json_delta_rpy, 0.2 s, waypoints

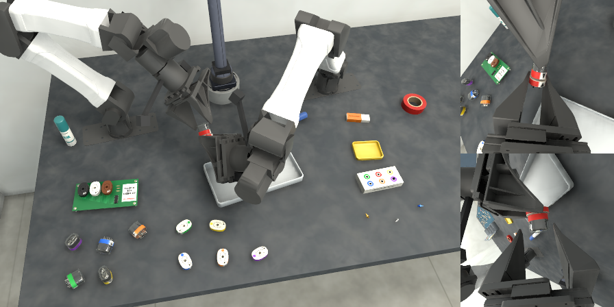R 216 -102 142, 36 57 -74, -37 -64 -68, 50. L 243 -97 117, -59 -62 -52, -35 77 -53, 23. Camera 788 -183 820, -56 15 -81, 26 97 -1

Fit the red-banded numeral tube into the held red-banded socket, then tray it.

{"right": {"position": {"x": 7.8, "y": -3.8, "z": 0.3}, "rotation": {"roll": -0.4, "pitch": -2.1, "yaw": -2.5}}, "left": {"position": {"x": 4.9, "y": -0.7, "z": 0.7}, "rotation": {"roll": 4.0, "pitch": 4.0, "yaw": 4.5}, "grip": 0.18}}
